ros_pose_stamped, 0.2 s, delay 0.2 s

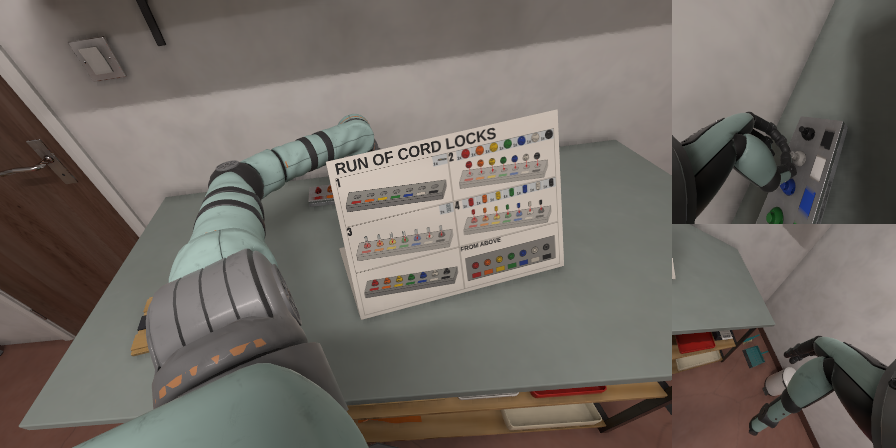R 429 -185 278, -1 0 -100, 100 0 -1, 81, tips 13 -10 103, 18 89 104, 3 90 105. L 477 648 42, 0 0 -100, -83 -55 0, 0, tips 14 -34 90, 17 -43 91, 6 -37 55. Base. Head 62 39. Camera 107 77 517, 26 68 -68, 88 -46 -13
right_pose: {position: {x: 0.4288, y: -0.1847, z: 0.2779}, orientation: {x: -0.708, y: -0.707, z: 0.005, w: 0.001}}
right_gripper: {position: 0.0806}
right_thumb: {thumb_x: 0.0126, thumb_y: -0.0104, thumb_z: 0.1033}
right_index: {index_x: 0.0178, index_y: 0.0890, index_z: 0.1043}
right_middle: {middle_x: 0.0034, middle_y: 0.0896, middle_z: 0.1053}
left_pose: {position: {x: 0.4774, y: 0.6483, z: 0.0419}, orientation: {x: 0.881, y: -0.473, z: 0.003, w: 0.001}}
left_gripper: {position: 0.0000}
left_thumb: {thumb_x: 0.0138, thumb_y: -0.0336, thumb_z: 0.0897}
left_index: {index_x: 0.0174, index_y: -0.0428, index_z: 0.0908}
left_middle: {middle_x: 0.0056, middle_y: -0.0368, middle_z: 0.0550}
base: {forward: 0.0000, left: 0.0000, turn_left: 0.000}
head: {pan: 1.091, tilt: 0.688}

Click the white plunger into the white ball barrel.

right_pose: {position: {x: 0.4285, y: -0.1848, z: 0.2779}, orientation: {x: -0.708, y: -0.707, z: 0.005, w: 0.002}}
right_thumb: {thumb_x: 0.0126, thumb_y: -0.0103, thumb_z: 0.1033}
left_pose: {position: {x: 0.4771, y: 0.6479, z: 0.0271}, orientation: {x: 0.882, y: -0.472, z: 0.003, w: 0.000}}
left_thumb: {thumb_x: 0.0148, thumb_y: -0.0366, thumb_z: 0.0887}
left_index: {index_x: 0.0174, index_y: -0.0408, index_z: 0.0897}
left_middle: {middle_x: 0.0057, middle_y: -0.0370, middle_z: 0.0568}
base: {forward: -0.0001, left: 0.0002, turn_left: 0.000}
head: {pan: 1.089, tilt: 0.687}
